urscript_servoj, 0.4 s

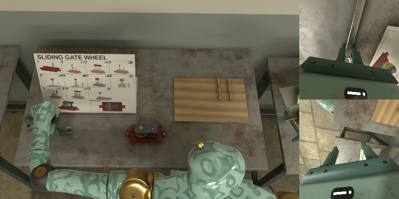R joints 113 68 -83 124 -121 128 71, 396 -301 1055, 1 1 -100, 86 51 1, 70. L joints -41 83 40 80 115 -93 102, 348 653 857, 1 0 -100, 100 -2 1, 19. Torso joints 278. Base. Camera -118 167 2222, 44 6 -90, 13 -99 0
servoj([1.9742, 1.1949, -1.4539, 2.1591, -2.1165, 2.2361, 1.2369]) # right
rq_move(92) # right
servoj([-0.7198, 1.4487, 0.6980, 1.3985, 2.0119, -1.6167, 1.7808]) # left
rq_move(211) # left
set_torso([0.278])
set_base([0.000, 0.000, 0.0000])

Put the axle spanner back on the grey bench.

servoj([1.9741, 1.1917, -1.4543, 2.1574, -2.1171, 2.2366, 1.2380]) # right
servoj([-0.7248, 1.4621, 0.6644, 1.3837, 2.0146, -1.5711, 1.7548]) # left
rq_move(255) # left
set_base([0.000, 0.000, 0.0001])
